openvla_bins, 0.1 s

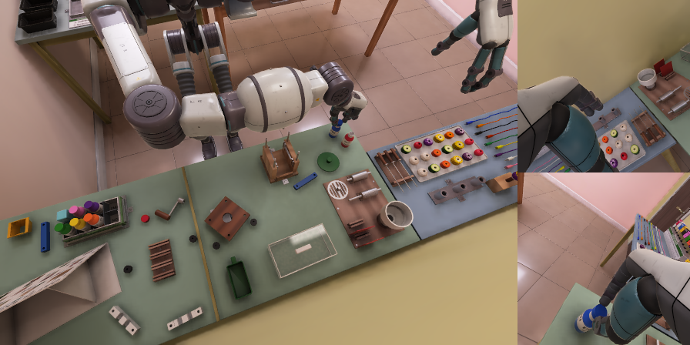R 295 -186 830, -1 43 90, 95 -28 14, 9, tips 22 37 153, 23 77 155, 9 56 79. L 524 -283 622, 0 42 91, -27 -87 41, 119, tips 22 14 152, 30 -130 154, 6 -130 154. Base. Camera 767, 0 -42 -91

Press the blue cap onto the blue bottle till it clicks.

128 129 129 128 128 128 0 128 128 128 128 128 128 128 128 128 128 128 128 128 128 128 255 128 128 128 128 128 128 128 128 128 128 128 128
